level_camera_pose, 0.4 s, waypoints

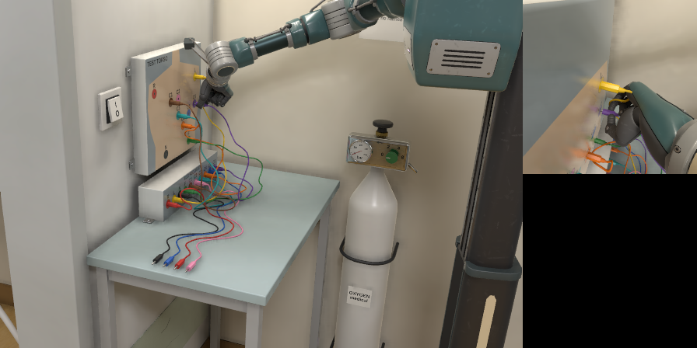R -151 430 1630, -47 86 19, 37 0 93, 0, tips 13 38 106, 18 57 109, 6 45 62, -10 43 56, -22 42 51. Base. Camera 656, 2 36 93, 100 -4 0
R462607657453586519537500593000t500500500i500500500m500500500r500500500l500500500 B500500500

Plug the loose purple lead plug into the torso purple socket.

R459607658453586519537500593000t509527479i507471475
